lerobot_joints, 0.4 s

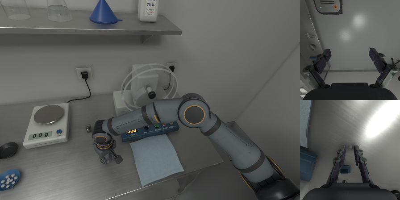R joints -48 139 70 149 -58 47, 532 -502 28, 0 0 -100, 88 47 0, 24. L joints 4 146 110 145 -78 11, 402 336 252, 0 0 -100, 0 100 0, 106. Torso joints 656. Camera 519 -173 721, -31 -66 -68, -94 31 12
{"right_j1.pos": -47.8, "right_j2.pos": 139.0, "right_j3.pos": 70.4, "right_j4.pos": 148.7, "right_j5.pos": -58.1, "right_j6.pos": 47.1, "right_grip.pos": 23, "left_j1.pos": 4.2, "left_j2.pos": 146.0, "left_j3.pos": 110.0, "left_j4.pos": 145.1, "left_j5.pos": -77.6, "left_j6.pos": 11.3, "left_grip.pos": 100, "t1.pos": 656.0}

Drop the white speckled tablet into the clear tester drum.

{"right_j1.pos": -49.2, "right_j2.pos": 139.2, "right_j3.pos": 70.6, "right_j4.pos": 149.2, "right_j5.pos": -56.6, "right_j6.pos": 47.0, "right_grip.pos": 23, "left_j1.pos": 4.1, "left_j2.pos": 146.1, "left_j3.pos": 110.0, "left_j4.pos": 145.2, "left_j5.pos": -77.5, "left_j6.pos": 11.3, "left_grip.pos": 100, "t1.pos": 656.0}
